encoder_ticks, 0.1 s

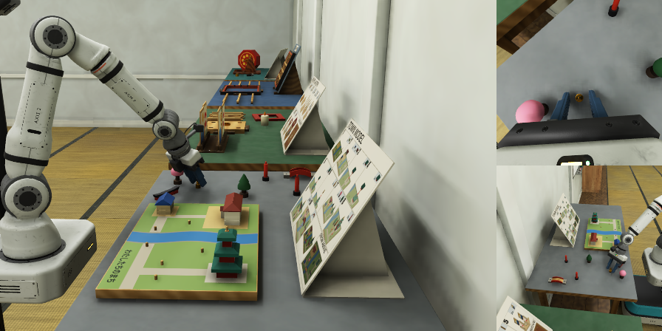R joints -30 10 128 34 17 -49, 468 273 24, 33 37 -86, 74 -67 0, 36. Torso joints 285. Base. Camera 673 -1194 495, -3 96 -28, 100 3 0
1711,2157,3499,2433,2239,1493,36,285,0,0,2048

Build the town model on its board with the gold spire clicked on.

1712,2164,3505,2459,2228,1465,36,285,0,0,2048
